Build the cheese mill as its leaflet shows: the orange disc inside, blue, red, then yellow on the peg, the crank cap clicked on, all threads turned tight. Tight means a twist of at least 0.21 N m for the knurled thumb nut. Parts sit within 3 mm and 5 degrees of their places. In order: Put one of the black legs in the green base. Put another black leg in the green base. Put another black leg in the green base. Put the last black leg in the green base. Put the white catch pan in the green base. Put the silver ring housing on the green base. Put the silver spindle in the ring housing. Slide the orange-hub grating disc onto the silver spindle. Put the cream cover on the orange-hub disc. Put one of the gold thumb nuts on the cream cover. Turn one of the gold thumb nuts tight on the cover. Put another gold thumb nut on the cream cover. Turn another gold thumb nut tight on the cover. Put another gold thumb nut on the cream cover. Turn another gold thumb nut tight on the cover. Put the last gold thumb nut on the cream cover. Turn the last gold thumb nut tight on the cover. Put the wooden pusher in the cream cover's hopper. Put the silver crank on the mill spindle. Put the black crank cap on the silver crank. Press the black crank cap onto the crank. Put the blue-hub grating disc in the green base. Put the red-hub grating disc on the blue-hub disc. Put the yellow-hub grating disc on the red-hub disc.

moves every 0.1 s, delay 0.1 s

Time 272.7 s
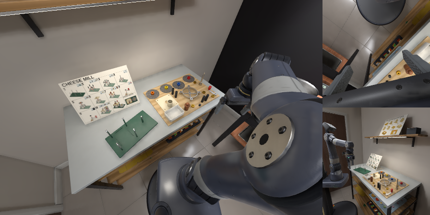C552 R579604323500600500400500502110e536526253

hold
B501498504
B504493513
B509487526
B514480540
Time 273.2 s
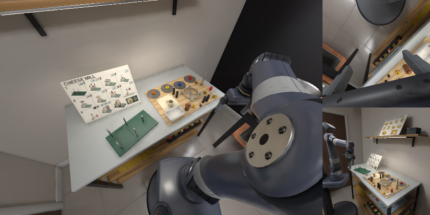C552 R579604323500600500400500502110e536526254

B518474551
B520470559
B523467566
B525465571
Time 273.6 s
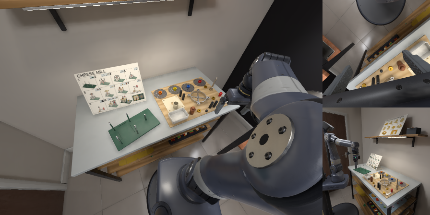C552 R579604323500600500400500502110e536526254

B526464573
B526465573
B524466570
B522468565
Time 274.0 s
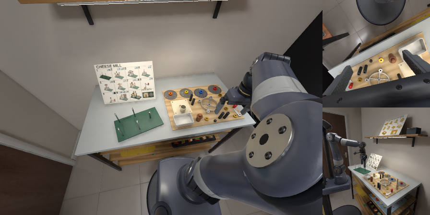C552 R579604323500600500400500502110e534526252

B520471559
B517475550
B513481537
B509487525
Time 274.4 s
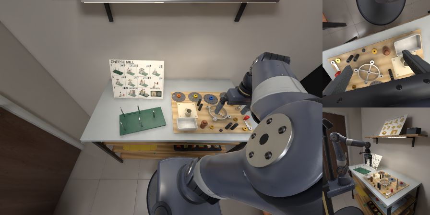C552 R579604323500600500400500502110e535526252

B504494512
hold
hold
hold
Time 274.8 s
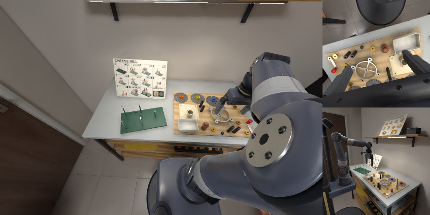C552 R579604323500600500400500502110e536526253

hold
R507504501498495500500
R514508503496490500500
R520511504494484500500
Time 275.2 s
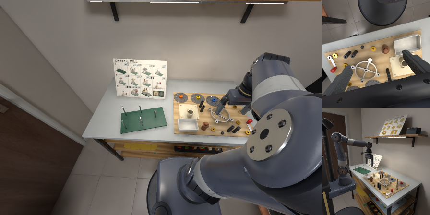C552 R581605324500600498400500497110e537526255

R523513505492479499491
R524514505491475497500
R524514505490473496482
R522513504490473495500
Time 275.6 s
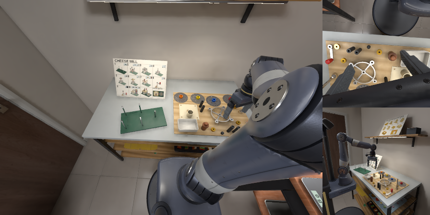C552 R592612326507599484409500459092e545527268

R522513505491473494493
R522512504492473493500
R523513504492473493500
R523513504493473492500
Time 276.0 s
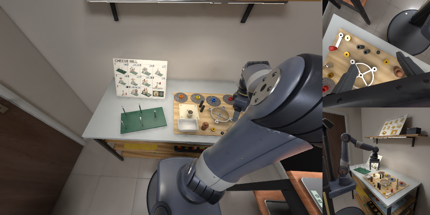C552 R601617328522595478430500429085e548527273

R523513505494473491500
R523513505496475491500
R523513505497478492500
R519511503498483494500
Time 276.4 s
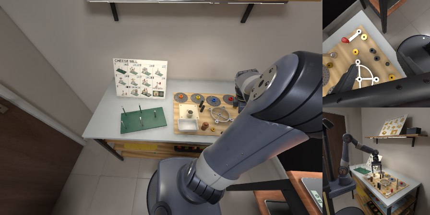C552 R611623330542589483462500407085e550528277

R514508502499489496500
R507504501500495497500
R502501500500499499500
hold
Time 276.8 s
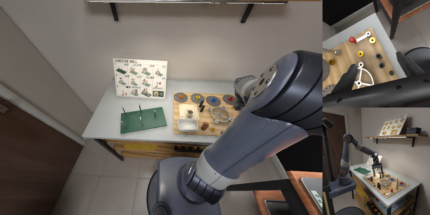C552 R616626331548587488476500403085e551529278

hold
R497504500500497500495
R495510501500494500460
R496516501500490500460
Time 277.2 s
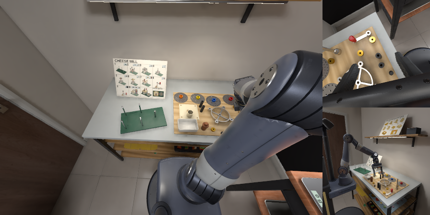C552 R615628331549587490479500402076e551529278

R498521501500488500464
R499526500500490500500
R500530500500493500500
R500535500500496500500
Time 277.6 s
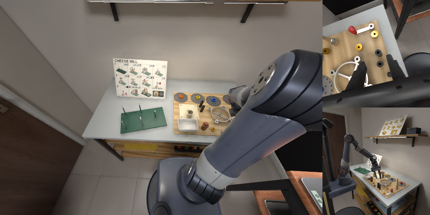C552 R614640332550587497495500400036e554530282

R500538500
R499535500
R499527500
R500518500
